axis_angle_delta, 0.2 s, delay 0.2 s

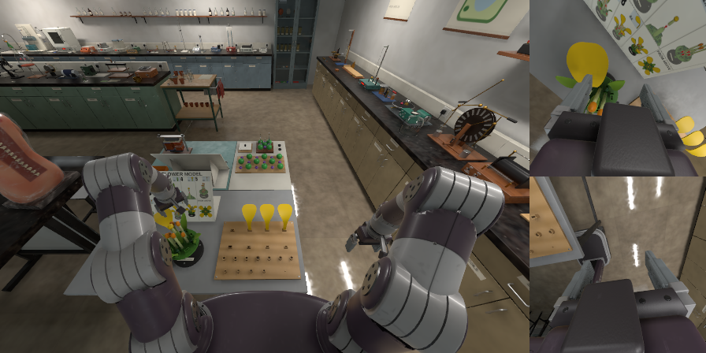R 315 -374 230, 0 0 -100, 0 -100 0, 94. L 493 402 242, 23 18 -96, 63 -77 1, 88. Base. Camera 24 0 900, 71 0 -70, 0 -100 0

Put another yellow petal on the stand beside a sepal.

right position: 0.0 0.0 0.0; rotation: 0.69 -0.71 0.12 0.1
left position: 3.0 -11.6 -1.1; rotation: 0.00 0.06 -1.00 15.6
base: 0.0 0.0 0.0
